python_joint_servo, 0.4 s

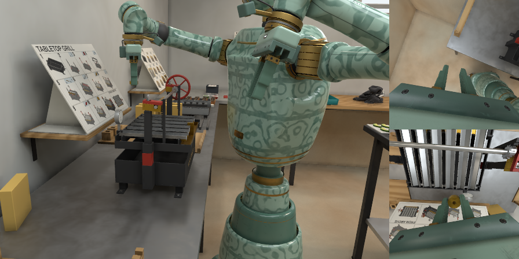R joints 111 28 -90 88 -119 121 -146, 504 -124 351, 0 0 -100, 23 97 0, 27. L joints 101 89 -65 120 133 -119 -129, 400 431 391, 37 0 -93, -32 -94 -13, 28. Torso joints 343. Base. Camera 769 944 484, -41 -87 -27, -91 41 3
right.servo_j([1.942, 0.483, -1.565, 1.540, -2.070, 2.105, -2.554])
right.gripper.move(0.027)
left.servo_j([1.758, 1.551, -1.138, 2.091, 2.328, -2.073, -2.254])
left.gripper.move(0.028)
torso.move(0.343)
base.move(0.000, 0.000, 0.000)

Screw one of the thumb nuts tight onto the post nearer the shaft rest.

right.servo_j([1.956, 0.173, -1.553, 1.264, -2.063, 2.103, -2.661])
right.gripper.move(0.000)
left.servo_j([1.761, 1.551, -1.136, 2.089, 2.333, -2.077, -2.253])
torso.move(0.342)
